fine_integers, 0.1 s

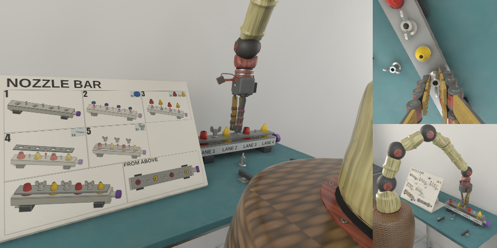R 577 -201 110, 0 0 -100, 95 -31 0, 13. Base. Camera 0 247 289, 89 -37 -25, -37 -93 6
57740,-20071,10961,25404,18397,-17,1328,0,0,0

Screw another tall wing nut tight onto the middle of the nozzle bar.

57819,-20004,10694,29180,11462,75,855,-2,21,2
